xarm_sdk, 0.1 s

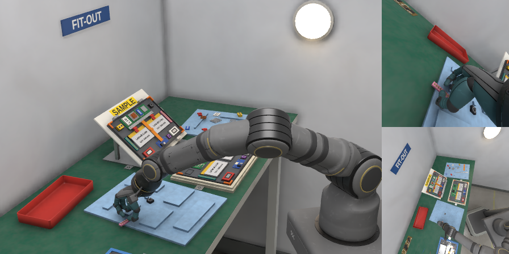R 584 -193 17, 6 4 -100, 64 -77 0, 6, tips 15 26 91, 15 53 92, 6 37 62. Base. Camera 559 901 764, -13 -90 -41, -99 15 -3
arm.set_servo_cartesian([583.6, -193.0, 16.7, 179.9, -4.1, 39.7])
arm.set_gripper_position(65)
arm.move_thumb(14.6, 26.0, 90.7)
arm.move_index(15.2, 52.6, 91.8)
arm.move_middle(5.6, 37.0, 62.3)
base.move(0.0, 0.0, 0.0)

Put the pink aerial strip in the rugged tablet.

arm.set_servo_cartesian([583.5, -193.6, 13.4, 180.2, -3.7, 39.7])
arm.move_thumb(14.6, 25.6, 91.0)
arm.move_index(15.2, 52.7, 91.9)
arm.move_middle(5.6, 37.1, 61.6)
base.move(0.1, 0.1, 0.0)
